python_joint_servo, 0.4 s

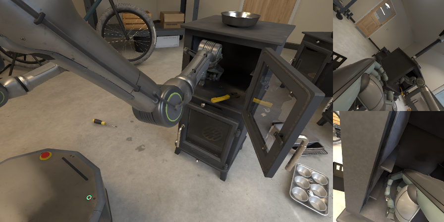R joints 35 15 70 22 -61 9, 810 -265 511, 8 21 -98, 100 -2 8, 0, tips 13 42 129, 31 63 129, 8 54 83, -11 49 75, -25 48 67. L joints 5 4 96 86 -52 14, 580 72 603, 0 -100 0, -100 0 1, 19, tips 20 -30 128, 20 -82 130, 7 -51 88, -12 -48 78, -26 -47 71. Torso joints 462. Camera 56 -580 921, 66 46 -59, 59 -81 3
right.servo_j([0.611, 0.258, 1.225, 0.375, -1.072, 0.163])
right.gripper.move(0.000)
right.move_thumb(0.013, 0.042, 0.129)
right.move_index(0.031, 0.063, 0.129)
right.move_middle(0.008, 0.054, 0.083)
right.move_ring(-0.011, 0.049, 0.075)
right.move_little(-0.025, 0.048, 0.067)
left.servo_j([0.083, 0.075, 1.680, 1.495, -0.906, 0.243])
left.gripper.move(0.019)
left.move_thumb(0.020, -0.030, 0.128)
left.move_index(0.020, -0.082, 0.130)
left.move_middle(0.007, -0.051, 0.088)
left.move_ring(-0.012, -0.048, 0.078)
left.move_little(-0.026, -0.047, 0.071)
torso.move(0.462)

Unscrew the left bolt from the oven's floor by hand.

right.servo_j([0.612, 0.259, 1.221, 0.376, -1.065, 0.160])
right.gripper.move(0.007)
right.move_thumb(0.013, 0.037, 0.128)
right.move_index(0.028, 0.071, 0.129)
right.move_ring(-0.011, 0.049, 0.074)
right.move_little(-0.026, 0.048, 0.067)
left.servo_j([0.083, 0.075, 1.681, 1.495, -0.906, 0.244])
left.gripper.move(0.020)
left.move_index(0.020, -0.082, 0.129)
left.move_little(-0.026, -0.047, 0.070)
